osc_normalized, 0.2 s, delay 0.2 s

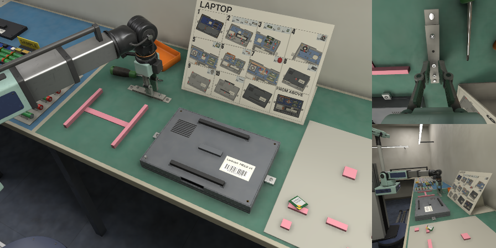R 653 -293 25, 0 0 -100, 100 -2 0, 18. Base. Camera -59 -847 820, 58 35 -74, 46 -88 -6

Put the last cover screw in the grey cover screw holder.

[-0.034, -0.021, 0.128, 0.000, 0.000, -0.070, 0.67, 0.000, 0.000, 0.000]
